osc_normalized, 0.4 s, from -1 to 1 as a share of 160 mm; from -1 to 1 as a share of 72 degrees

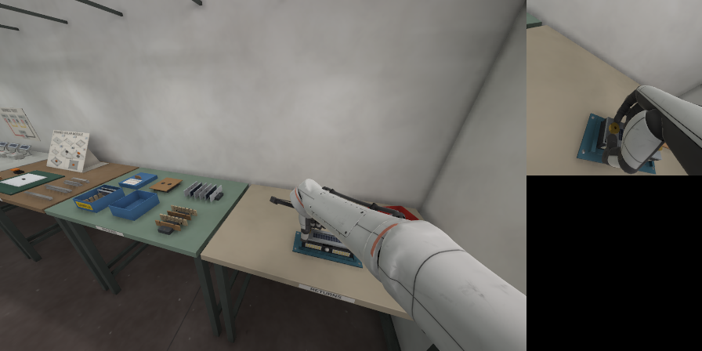R 572 74 62, 3 -3 -100, 93 -36 3, 15, tips 24 40 154, 24 92 157, 9 62 99, -14 57 89, -30 56 79. Base. Camera 31 171 576, 88 14 -45, 15 -99 0

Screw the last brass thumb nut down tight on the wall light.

[0.007, 0.006, -0.001, 0.003, -0.002, 0.253, 0.77, 0.000, 0.000, 0.000, 0.000, 0.000, 0.000, 0.000, -0.001, 0.015, -0.005, -0.002, 0.018, -0.005, -0.001, 0.025, 0.000, 0.000, 0.000]
